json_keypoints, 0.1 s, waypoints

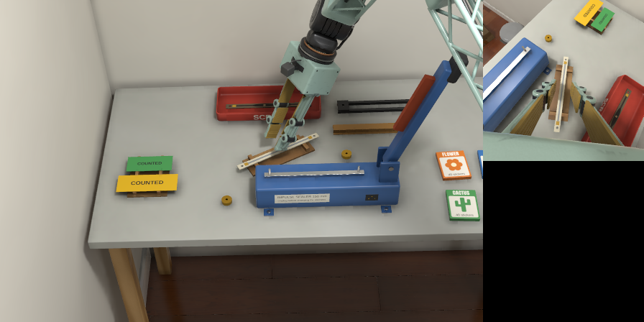R 554 -695 72, 39 21 -90, 47 -88 0, 40. Base. Camera 553 740 1486, 5 -69 -72, -100 -1 -5
{"arm": {"points": [507.4, -720.0, 179.7, 539.7, -668.7, 71.8, 568.1, -721.9, 71.9]}, "base": [0.0, 0.0, 0.000]}

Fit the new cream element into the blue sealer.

{"arm": {"points": [505.4, -720.0, 156.1, 537.7, -668.6, 48.3, 566.2, -721.8, 48.3]}, "base": [-0.2, 0.0, 0.000]}
